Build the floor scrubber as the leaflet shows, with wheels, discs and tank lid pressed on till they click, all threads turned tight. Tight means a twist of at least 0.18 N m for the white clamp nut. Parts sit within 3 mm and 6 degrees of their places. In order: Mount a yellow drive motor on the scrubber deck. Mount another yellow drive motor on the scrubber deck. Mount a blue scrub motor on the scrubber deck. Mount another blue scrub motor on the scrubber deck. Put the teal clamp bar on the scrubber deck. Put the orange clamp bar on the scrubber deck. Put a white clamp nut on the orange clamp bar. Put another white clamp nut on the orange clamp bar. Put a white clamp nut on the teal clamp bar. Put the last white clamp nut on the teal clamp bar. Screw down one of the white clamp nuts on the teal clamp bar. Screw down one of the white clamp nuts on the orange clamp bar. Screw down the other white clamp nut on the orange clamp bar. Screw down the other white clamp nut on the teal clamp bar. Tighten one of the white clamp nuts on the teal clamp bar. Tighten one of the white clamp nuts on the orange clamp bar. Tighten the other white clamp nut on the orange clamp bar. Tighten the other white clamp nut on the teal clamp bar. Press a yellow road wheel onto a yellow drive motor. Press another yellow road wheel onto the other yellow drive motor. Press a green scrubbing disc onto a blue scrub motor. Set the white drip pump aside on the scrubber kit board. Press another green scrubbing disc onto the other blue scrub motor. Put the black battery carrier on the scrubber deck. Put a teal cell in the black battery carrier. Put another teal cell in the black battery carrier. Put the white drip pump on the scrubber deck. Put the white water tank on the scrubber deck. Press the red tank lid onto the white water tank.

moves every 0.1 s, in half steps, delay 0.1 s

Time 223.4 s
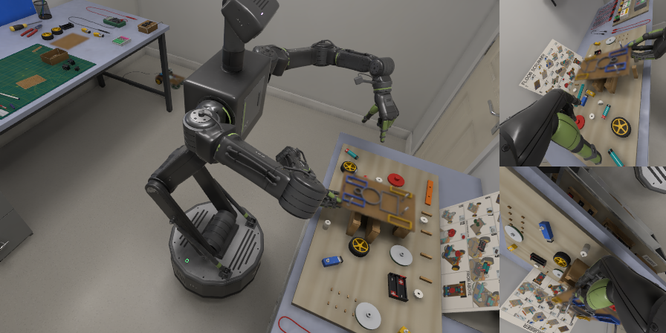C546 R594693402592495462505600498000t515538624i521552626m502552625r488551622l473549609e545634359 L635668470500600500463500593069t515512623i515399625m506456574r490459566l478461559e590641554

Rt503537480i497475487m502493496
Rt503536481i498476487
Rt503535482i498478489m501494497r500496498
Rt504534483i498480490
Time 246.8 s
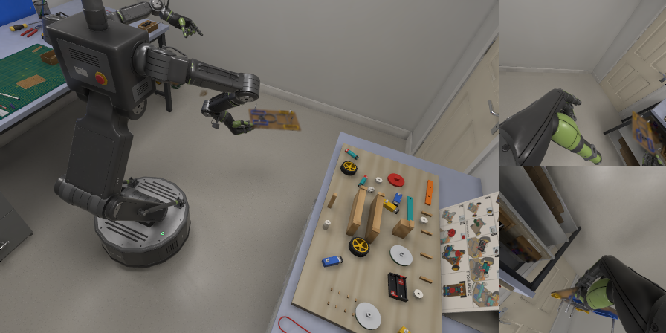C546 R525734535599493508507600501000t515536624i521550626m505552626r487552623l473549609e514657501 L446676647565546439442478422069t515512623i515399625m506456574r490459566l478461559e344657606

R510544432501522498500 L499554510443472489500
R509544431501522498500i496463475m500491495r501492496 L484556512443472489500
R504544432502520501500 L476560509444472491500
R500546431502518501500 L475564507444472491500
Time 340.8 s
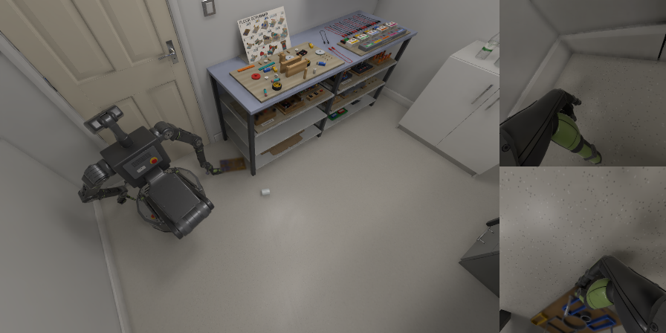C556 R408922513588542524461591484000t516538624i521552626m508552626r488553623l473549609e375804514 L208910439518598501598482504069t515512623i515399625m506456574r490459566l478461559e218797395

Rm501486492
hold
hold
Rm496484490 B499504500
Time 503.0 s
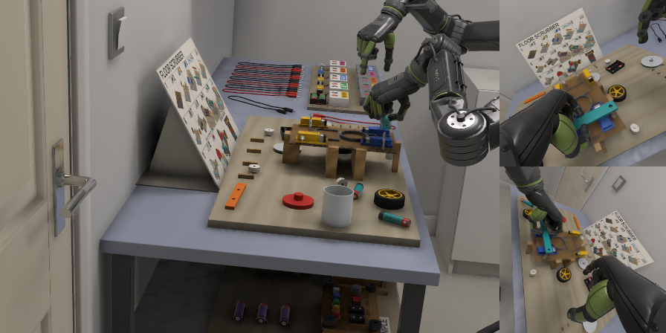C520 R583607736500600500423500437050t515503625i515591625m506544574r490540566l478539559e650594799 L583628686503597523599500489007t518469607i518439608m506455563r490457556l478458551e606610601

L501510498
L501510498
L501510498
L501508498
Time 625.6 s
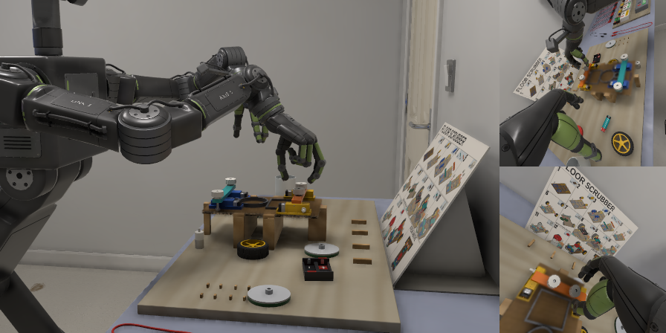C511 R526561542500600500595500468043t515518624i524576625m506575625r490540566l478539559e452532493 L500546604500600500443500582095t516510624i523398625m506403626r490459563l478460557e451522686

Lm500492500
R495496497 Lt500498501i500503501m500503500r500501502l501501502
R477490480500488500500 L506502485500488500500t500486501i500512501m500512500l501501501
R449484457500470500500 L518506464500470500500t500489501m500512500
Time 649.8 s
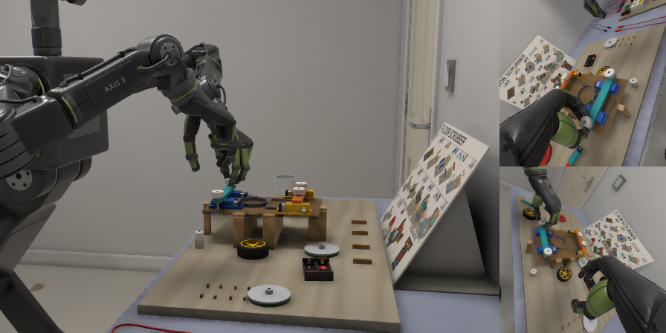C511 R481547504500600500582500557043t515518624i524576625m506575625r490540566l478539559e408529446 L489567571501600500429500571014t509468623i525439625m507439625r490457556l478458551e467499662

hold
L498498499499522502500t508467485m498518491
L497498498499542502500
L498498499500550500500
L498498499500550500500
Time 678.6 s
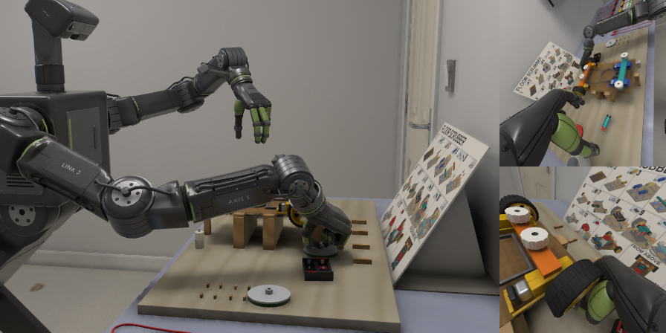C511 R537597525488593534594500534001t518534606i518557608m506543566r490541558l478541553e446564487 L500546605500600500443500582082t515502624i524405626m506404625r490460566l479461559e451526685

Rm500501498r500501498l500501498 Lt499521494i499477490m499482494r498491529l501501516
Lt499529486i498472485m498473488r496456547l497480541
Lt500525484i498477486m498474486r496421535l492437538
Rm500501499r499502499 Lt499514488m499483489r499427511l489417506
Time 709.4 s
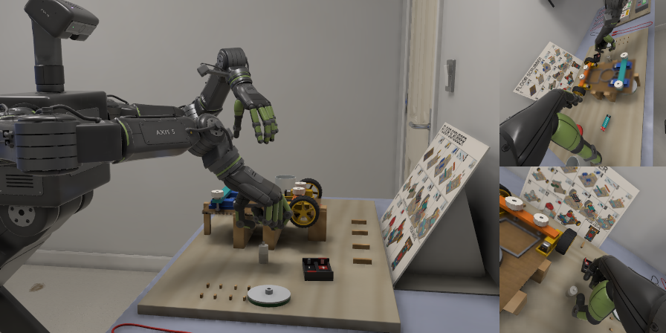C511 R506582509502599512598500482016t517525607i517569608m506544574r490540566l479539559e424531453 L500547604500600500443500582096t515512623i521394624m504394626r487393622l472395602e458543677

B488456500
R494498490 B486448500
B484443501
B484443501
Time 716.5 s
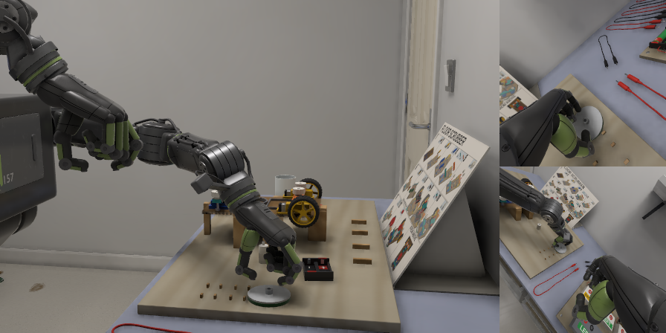C511 R449538433500600501599500517016t517525607i517569608m506544574r490540566l479539559e365526398 L507592467495599489410500543021t517479606i517428608m506457574r490460566l478461560e450544550

L502514501i500505500
L500512500t500497500i500505500
R498496503 L497510501t500497500i500505500
L496506502t500497500i500505500
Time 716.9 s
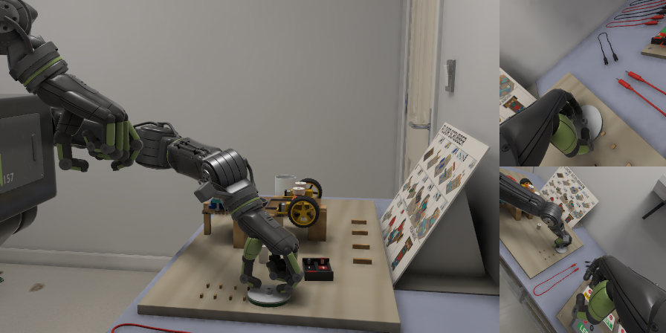C511 R449538433500600501599500517016t517525607i517569608m506544574r490540566l479539559e365526398 L508595467494599489410500543015t517475606i517434608m506457574r490460566l478461560e449546549

Lt501497500i501505500
Lt501496500i501505500
Lt500496500i500505500
Lt500496500i500505500
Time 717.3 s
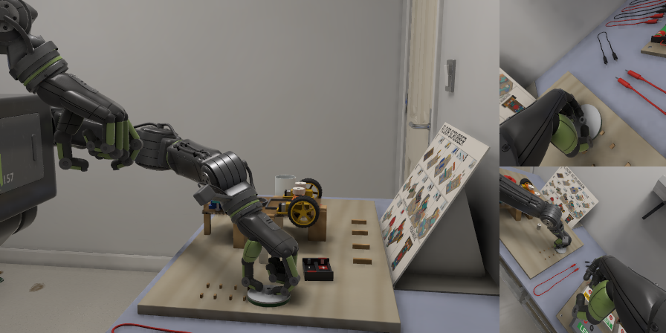C511 R449538433500600501599500517016t517525607i517569608m506544574r490540566l479539559e365526398 L508596467495599489410500543007t518471606i518440608m506457574r490460566l478461560e449546549

Lt500496500i501505500
Lt500496500i501506500
Lt500498499i500503498m500500499r500500499
Lt501495496i501506495m500500497r500500497l501500498
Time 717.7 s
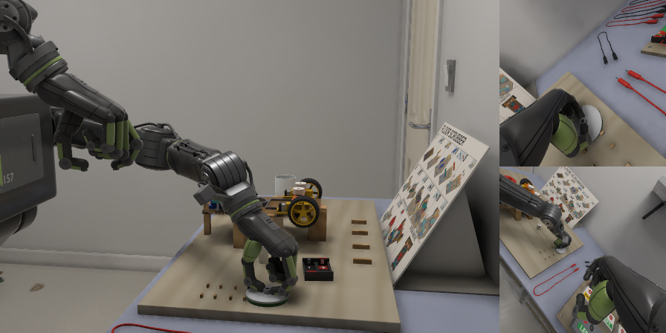C511 R449538433500600501599500517016t517525607i517569608m506544574r490540566l479539559e366526398 L508596467495599489410500543002t517468607i519444609m506457574r490460566l478461560e449546549

Lt501492495i502508493
Lm500500497r500500497l501500497
Lt501492496i502511494m500500497r500500497
Lm500500497l501500498
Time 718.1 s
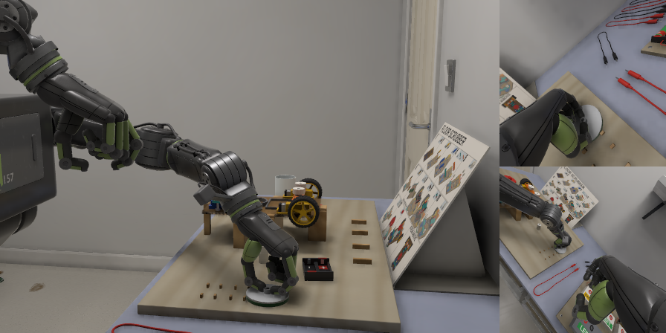C511 R449538433500600501599500517016t517525607i517569608m506544574r490540566l479539559e366526398 L508596467495599489410500543001t518466606i519443608m506456571r491460563l479461557e449546549

Lm500500497r499500497l500500498
hold
Li502511494m500500497r500500497l500500498
Rt500496505i499508504m499501505r500500501
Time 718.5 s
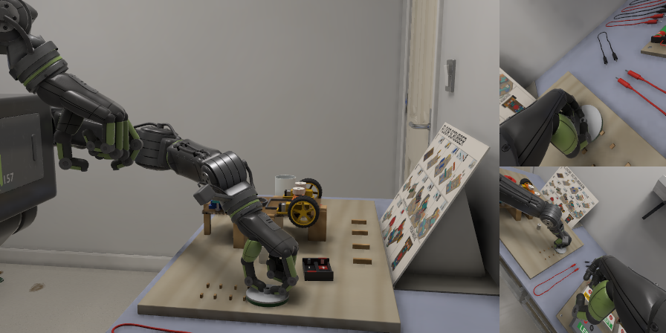C511 R449538433500600501599500517016t517525607i517569608m506544574r490540566l479539559e365526398 L508596467495599489410500543001t518466606i518443608m506456567r490460560l479460554e449546549

Rt501479514i499527508m498512524r499501515l500499505 Lm500500497r500499498l500499498
Rt500459512i502548503m497546540r496523541l499505528
Rt497450497i504547495m498576528r494564544l494539545
Rt497460486i505529492m500573507r497580522l491580522 Lm500499499r500499499l500499499
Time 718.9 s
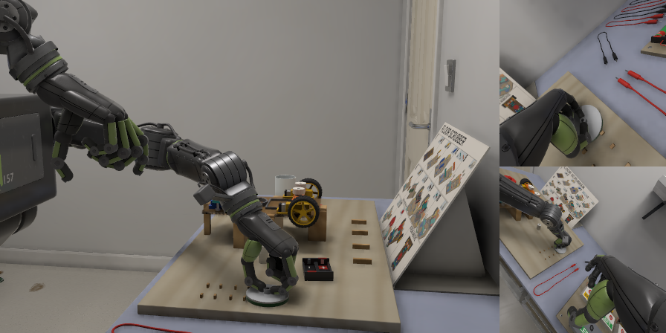C511 R449538433500600501599500517080t517495621i517607615m503571611r488551598l479539579e365526398 L508596467495599489410500543001t518466606i518443608m506456564r490459557l478460552e449546549

Rt497479486i503514493r500564497l491577494
Rt500492493r503531490
Rr502513493l500513488 Lr499499499l500499499
R500500507t501503503i500495505m500494504r501498503l502498502 L497494505
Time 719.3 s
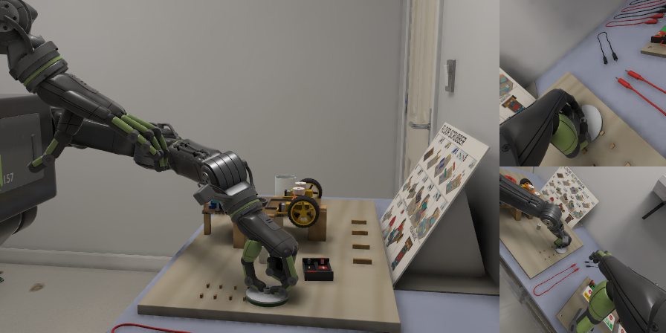C511 R449538433500600501599500517096t515464607i521629607m504630609r487628607l469622587e365526398 L508596467495599489410500543002t518466606i518443608m506455563r490458557l478459552e449546549

R511512529505504503500t500510508i500491509m500494505r500496504l502498503 L489472519500502500500
R525524556510510506500t500508506m500495504r500495504l501497503e529488505 L479446536498506499500
R536534578515512506500t500503503m500495504r500495504l501497503 L467438562498512499500e536470594
R539538589519514507500t500500501 L458444584500516500500e532466613
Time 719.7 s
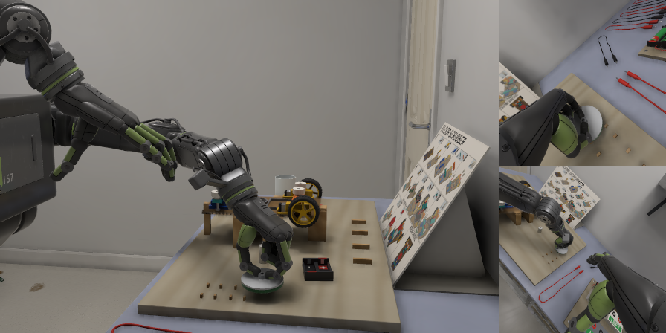C511 R453542441497600506599502512096t515472613i521621615m504624614r488624610l471620590e369524398 L505589472495599489411501546001t519466606i518444608m506455563r489458556l478458551e452545556

R536544597523516509500t500501500 L451446597501518503500
R533546602526518511500t500502501m500499501 L448446597501518503500
R527546606531518511500t500501500i500498501 L447446599499520502500
R520546606533518510500t500498499i501500500e553506519 L446444601500520500500
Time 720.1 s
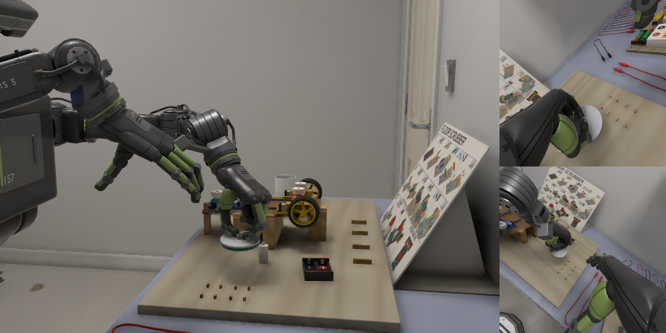C511 R461552463492597525600508501096t515473614i521620616m504621616r488621613l472617592e382523401 L495578492494599490418500557001t519466606i518444608m506455563r489458556l478458551e457539582

R513542609537518512500t500498499i500499500m500499501e551508520 L445444602502520501500
R508538611540520514500t500501500i500501499e551512523 L445444602501520503500
R503534610546522517500t500502501 L446444601501520503500
R498532612550524522500 L446444601499520502500
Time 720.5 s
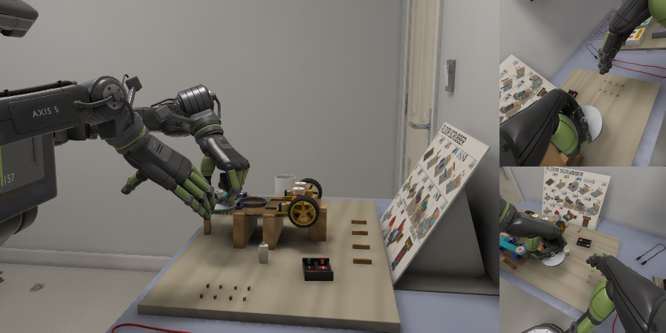C511 R464561488488584553598519491096t515473614i521619616m504620617r488621613l472617592e393525405 L484567514492599491427500568001t519466606i518444608m506455563r489458556l478458551e454536606

R495524601550526525500m500501499 L447448599499518502500
R492516590550526525500 L448452597502518501500
R490510577550528525500 L454480584502518501500e452498576
R491506568551528527500 L465518565502514501500
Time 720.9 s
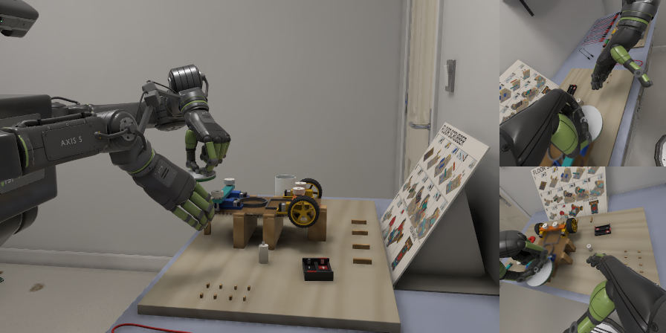C511 R463565511488556582590541485096t515473615i521620615m504621616r488621613l472617592e402532410 L473557535491599492436500577001t519466606i518444608m506455563r489458556l478458551e445533626

R493502556549526531500 L481546537t498492496i502511493r500499500
R494502547548526532500 L493554512499502502500
R495498536548528532500 L497536501499502502500
R495498529546528531500 L498512499
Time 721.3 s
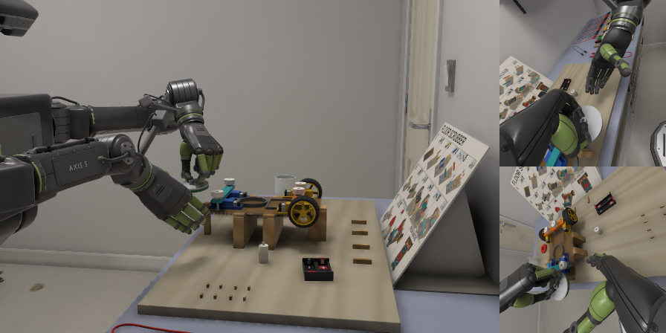C511 R462564523498520598575565488096t515474615i521620615m504621616r488621613l472617592e406540412 L470567542490599493440500580001t518466606i518444609m506455563r490457556l478458551e439537635

R496496523545528533500e499548506
R497500517544526535500e493562508
R499502509544526535500e481590512
R501504503544528535500e470612520 L498496499
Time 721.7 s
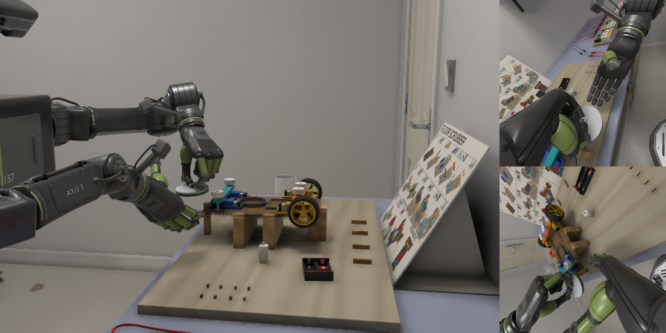C511 R462563528517488598555584501096t515474615i521620615m504621616r488621613l472617592e405552414 L469567542490599493440500580001t518466606i518444609m506455563r490457556l478458551e439539635

R501506498541526533500e461628535 L496490486
R502508497536522530500e450642554 L494478471
R501510494535520532500e440648581 L491478456
R505514491537522533500e430644605 L487502435
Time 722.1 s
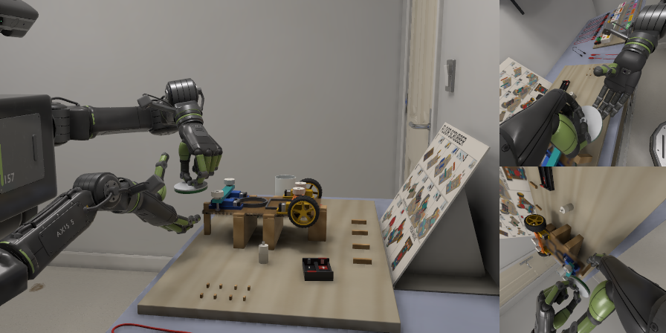C511 R464563527539467586535592519096t515474615i521620615m504621616r488621613l472617592e398579421 L469565538490599493440500580001t517466606i518444609m506455563r490457556l478458551e441537633

R507524492534522529500e429622611 L485532429
R508538498525518521500e438584591 L490558457
R507540504515512513500e455550562 L495568488
R503522506e479520529 L496562502
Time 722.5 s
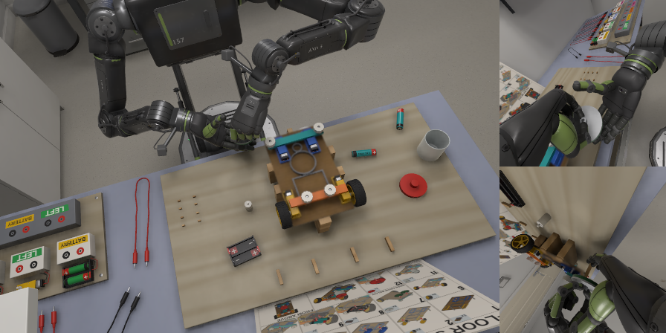C563 R475688373589459478541591496096t515474615i521620615m504621616r488621613l472617592e365723415 L476692375490599507548499588001t517466606i518444609m506455563r490457556l478458551e556658434

Re504506509 L501544504
R498498501 L498520501
hold
hold
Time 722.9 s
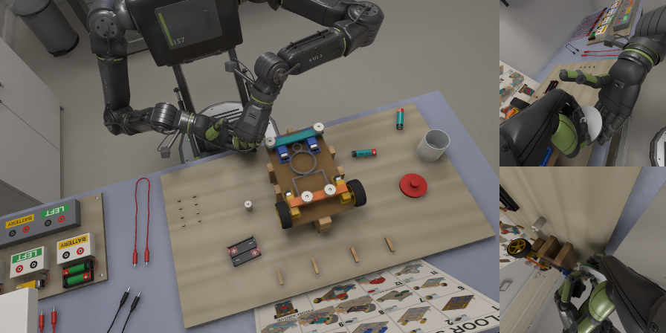C563 R475690373588459476542591497096t515474615i521620615m504621616r488621613l472617592e368725419 L477700375489599506548500588001t517466606i518444609m506455563r490457556l478458551e556663435

hold
hold
hold
R498498501 L498498501
R497498500 L497498500
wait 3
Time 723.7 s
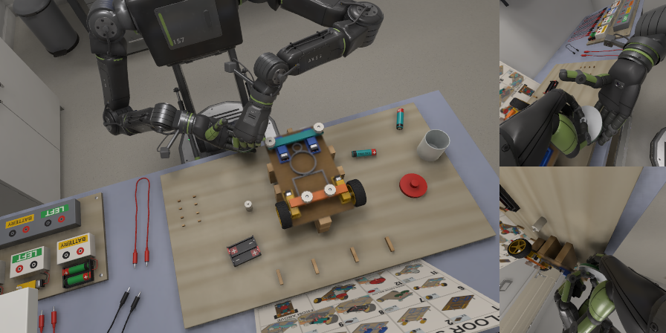C563 R475690373588459476542591497096t515474615i521620615m504621616r488621613l472617592e367725419 L476700375489599506548500588001t517466606i518444609m506455563r490457556l478458551e556663435

L500500503
L500504503
L501508504498500501500
L501508502
L501508502
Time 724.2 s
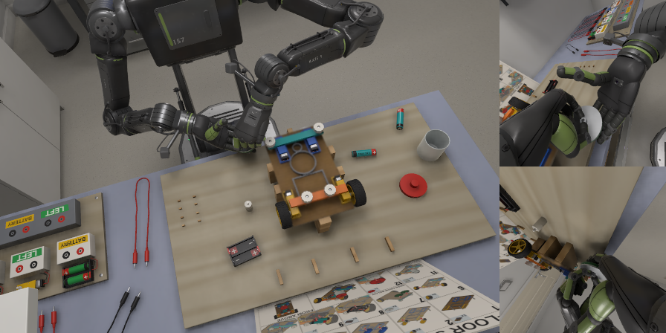C563 R475690373588459476542591497096t515474615i521620615m504621616r488621613l472617592e367725419 L477702375489599506548500588001t517466606i518444609m506455563r490457556l478458551e557664435

L498508501
L497508502e500500500
L497510502e500498500
L500508503
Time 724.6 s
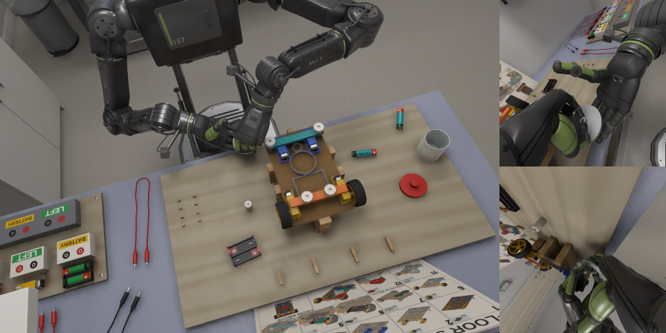C563 R475690373588459476541591497096t515474615i521620615m504621616r488621613l472617592e367725419 L477704375489599506548501588001t517466606i519444608m506455563r490457556l478458551e557665436

Ri500499501m500499501
R498498501 L498496501t501493496
Ri500498501
Ri500498501m499498501
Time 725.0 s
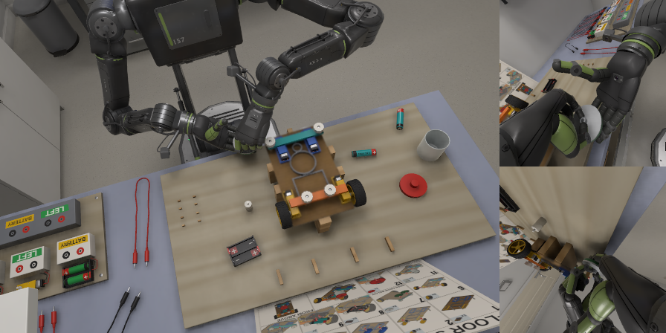C563 R475690373588459476542591497096t515473614i521621615m504621617r488621613l472617592e367725419 L477704375489599506548501588001t517466606i519444608m506455563r490457556l478458551e557664436

hold
Rm500498500
hold
Lt500496498i501506497
L500496503t499500500i500501500
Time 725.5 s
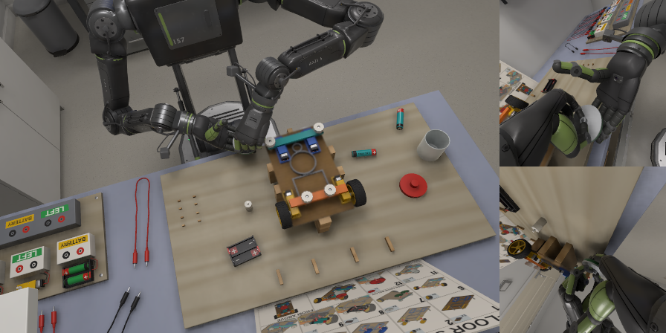C563 R475690373588459476542591497096t515474615i521620616m504620616r488621613l472617592e367725419 L477704375489599506548501588001t518466606i519444608m506455563r490457556l478458551e557664436

Lt500502500i500498500
Ri500499500 Lt500505500i500496499
L498494501t500508501i499491499m500501503r500501502l500501501
Ri500501499m500501500 L498486501t500506500i499491499m500500506r500500504l501502505
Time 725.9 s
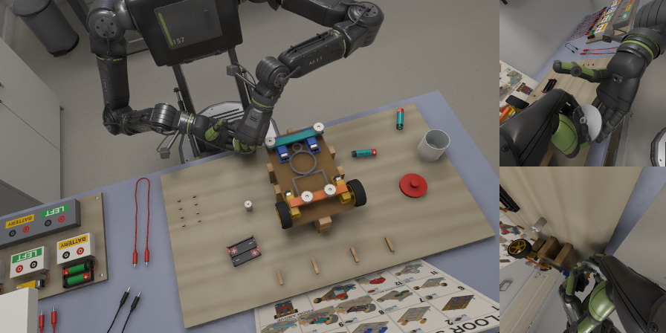C563 R475690373588459476542591497096t515474615i521619616m504619617r488621613l472617592e367725419 L477704375489599506548500588007t517470606i518441608m506455563r490457556l478458551e557664436

Ri500501500m500501500 L498476501t500501500i499495500m500501507r500501505l500501503
Ri500501500 L498466501m500500506r500501503l501501505
L498462501t500498500m500500505r500503504l500500503
L498462501i500501500
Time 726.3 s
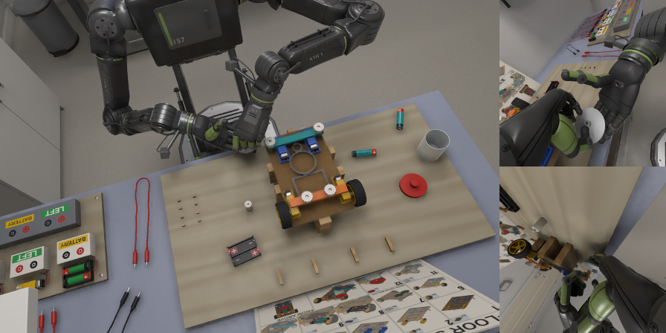C563 R475690373588459476542591497096t515474615i521620615m504620617r488621613l472617592e367725419 L477698375489599506548501588013t517473607i517434608m506456571r490458561l478460556e557662436

L500472500m500500502r500501503l500500502
Lr500500502
L498496501
Lr500499502l501501501
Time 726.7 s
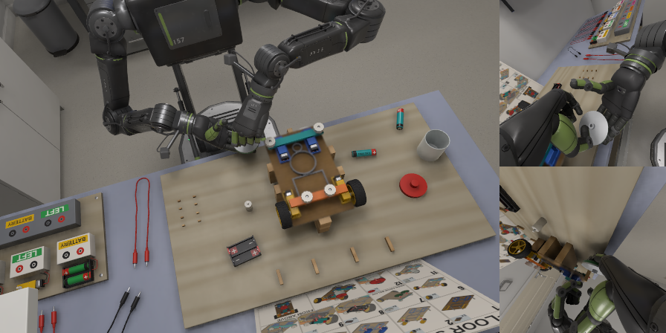C563 R475690373588459476542591497096t515474615i521620615m504620617r488621613l472617592e367725419 L477694375489599506548500588011t517472607i517434608m506457574r490460565l478460559e557660435

hold
L504482499500502500500t500495500i500505500r500500501
L514454492499508498500
L538444478497522495500i500505500
L570458463493538493500i500505500
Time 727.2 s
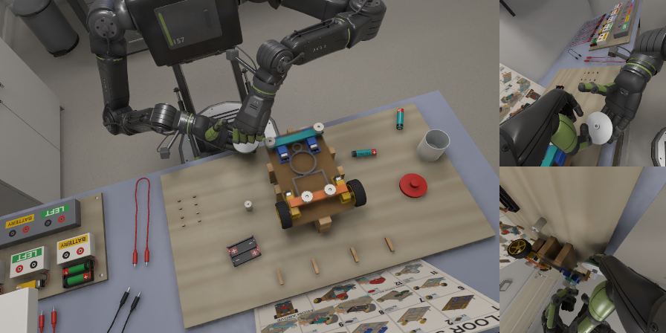C563 R475690373588459476542591497096t515474615i521620615m504620617r488621613l472617592e367725419 L479688373490599505552501585005t517468607i518438608m506457574r490460566l479461559e557658435

L589478452491548491500t500499500i501505500
L593494452490550490500t500498500i501505500
L570510463491542491500t500497500i501505500
L541526478495526493500t500497500i500505500
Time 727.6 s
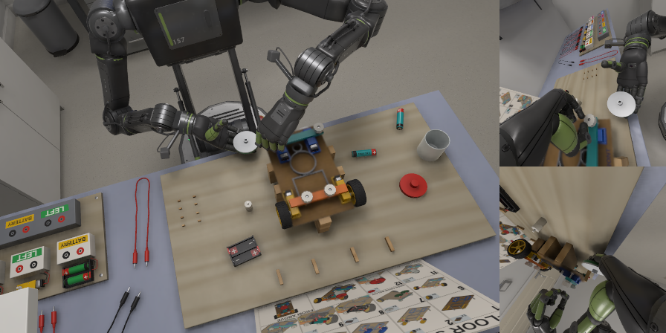C563 R475690373588459476541591497096t515474615i521620615m504620617r488621613l472617592e367725419 L498684363497600501577501564000t517466607i519444608m506456574r490460566l479461559e558658436

L516528491498512497500t500497500i500504500
Lt500497499
Lt500497499
Lt500496500
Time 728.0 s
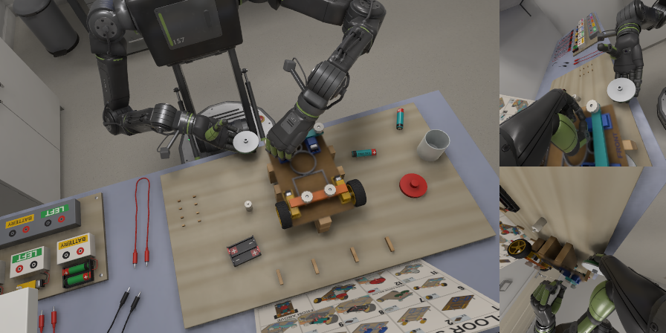C563 R475690373588459476542591497096t515474615i521620615m504620617r488621613l472617592e367725419 L502689361499600500582501557000t517462607i519448608m506456574r490460566l479461559e557660436

Lt500496500
R505500497e513504501 L498502501t500500499i500501499
R516502491e532510507 L503508500499498498500t501498498i501504498m500500499r500500498l500500499
R525504487e547514511 L503510500m500500497r500500497l500500498
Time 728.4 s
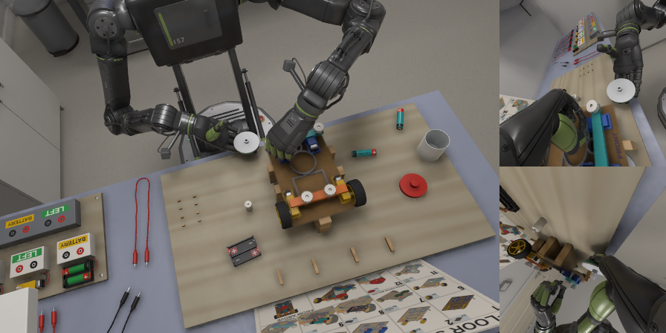C563 R476691372588459476541591497096t515474615i521620615m504620617r488621613l472617592e368725419 L502690361499600500582500557000t517461606i519448608m506456574r490460566l479461559e557660436

R532504487500498497500e549512507 Lm500500497r500500497l501500497
R534502489e542504497 Lm500500497r500500497
R533498491 Lm500500497r500499498l500499498
R534498493 Lr500499498
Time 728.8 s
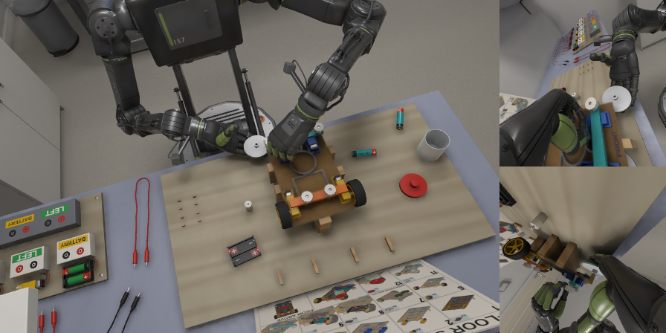C563 R483692369588458477543590498096t515474615i521620615m504620617r488621613l472617592e378727420 L502691361500600500582500558000t518461606i520449608m507456570r490460562l479461556e557661436

R536498492 L498498501
R537498494 Lr500499499
R535496495 Lt500498499i500501499
R534496493e542498500
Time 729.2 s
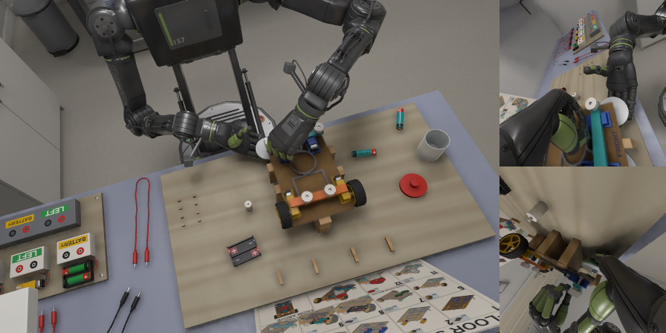C563 R492692367588458477543590498096t515474615i521620615m504620617r488621613l472617592e385727418 L503691361500600500582500558000t518461606i520449608m507456568r490459561l478460555e557661436

R534498493
R527498496
hold
R500498500
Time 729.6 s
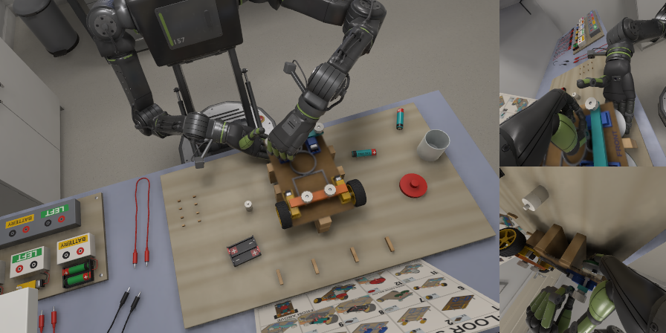C563 R499692366588458477543590498096t515474615i521620615m504620617r488621613l472617592e393726417 L503691361500600500582500558000t518461606i519449608m507456568r490459561l478460555e557661436

hold
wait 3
R496498501
hold
hold
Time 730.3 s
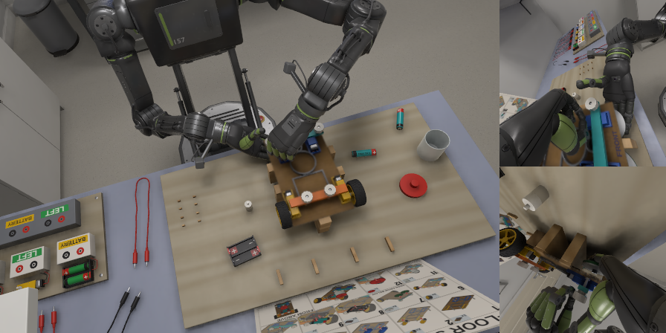C563 R498692366588458476542590498096t515474615i521620615m504620617r488621613l472617592e393726417 L503691361500600500582500558000t518461606i519449608m507456568r490459561l478460555e557661436

hold
R497496502 L498504501
R497494502 L497508502499500498500
R497492502 L497510502t500499499
R497488502 L497508500
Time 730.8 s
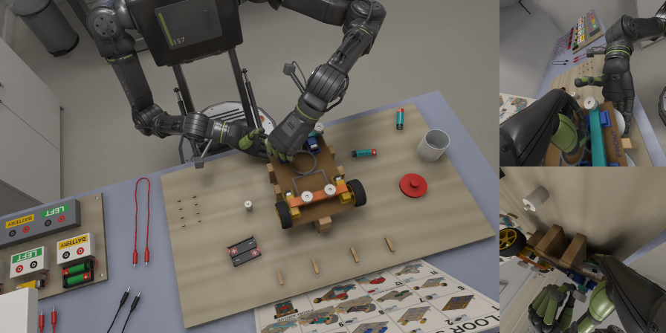C563 R498691366588458476542591498096t515474615i521620615m504620617r488621613l472617592e393726417 L502692361500600499582500557000t518461606i519449608m507456568r490459561l478460555e557662436

R498486501 L497506500
R498486501 L498504501
hold
hold
